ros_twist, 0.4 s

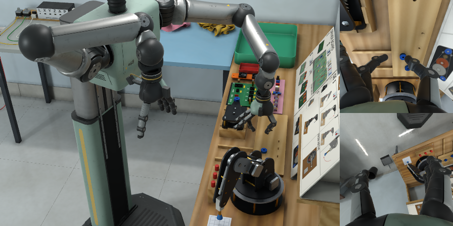R 400 -296 456, 1 -1 -100, 0 100 -1, 126, tips 0 -75 145, 23 74 147, 0 74 147, -23 74 147. L 516 274 89, 0 -2 -100, 97 24 -1, 37, tips 0 28 145, 23 -103 129, 0 -27 146, -23 -99 133. Camera 1134 -1301 1353, -46 68 -57, 84 54 -4

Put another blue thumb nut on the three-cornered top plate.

right_twist: {linear: {x: -0.001, y: -0.001, z: 0.000}, angular: {x: 0.00, y: 0.00, z: 0.00}}
right_gripper: {position: 0.126}
right_thumb: {thumb_x: 0.000, thumb_y: 0.000, thumb_z: 0.000}
right_index: {index_x: 0.000, index_y: 0.000, index_z: 0.000}
right_middle: {middle_x: 0.000, middle_y: 0.000, middle_z: 0.000}
right_ring: {ring_x: 0.000, ring_y: 0.000, ring_z: 0.000}
left_twist: {linear: {x: 0.071, y: -0.062, z: -0.094}, angular: {x: 0.01, y: 0.00, z: 0.27}}
left_gripper: {position: 0.038}
left_thumb: {thumb_x: 0.000, thumb_y: 0.000, thumb_z: 0.000}
left_index: {index_x: 0.000, index_y: 0.000, index_z: 0.000}
left_middle: {middle_x: 0.000, middle_y: 0.000, middle_z: 0.000}
left_ring: {ring_x: 0.000, ring_y: 0.000, ring_z: 0.000}
